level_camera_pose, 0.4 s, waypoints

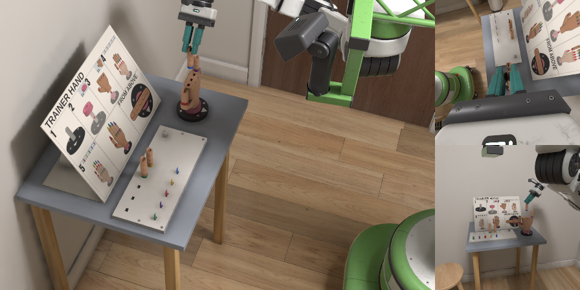R -42 1373 1524, -21 76 -61, -95 0 33, 16. Base. Camera 1641, 2 76 65, 100 -3 0
R489843631479576439405500533016 B500500500

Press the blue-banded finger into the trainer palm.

R492852637479577439405500532009
